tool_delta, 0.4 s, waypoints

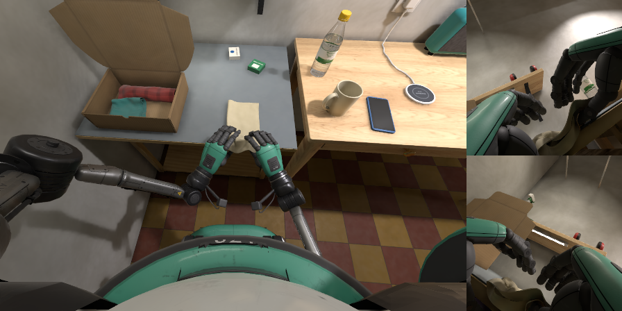R 55 511 309, -42 42 81, -19 -91 37, 25, tips 15 27 124, 21 67 125, 4 67 125, -12 68 122, -28 69 109. L -1 529 319, 51 41 76, -22 91 -34, 80, tips 15 0 125, 21 -94 125, 4 -94 125, -13 -95 122, -28 -96 107. Base. Head 0 55. Camera 542, 0 89 45, 100 0 0

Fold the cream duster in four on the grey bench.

R499497500500500500491t500504500i500495500m500496500r500494500l500495500 L500500500500500500499t500500500i500500500m500500500r500500500l501500500 B500500500
